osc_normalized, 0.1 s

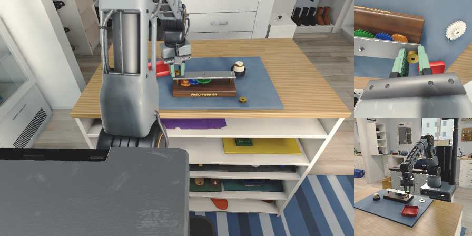R 479 -57 90, 0 0 -100, -32 95 0, 23. Base. Camera -208 -115 503, 73 7 -68, 5 -100 -5

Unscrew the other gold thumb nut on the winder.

[0.000, 0.000, 0.000, 0.000, 0.000, 0.357, 0.69, 0.000, 0.000, 0.000]
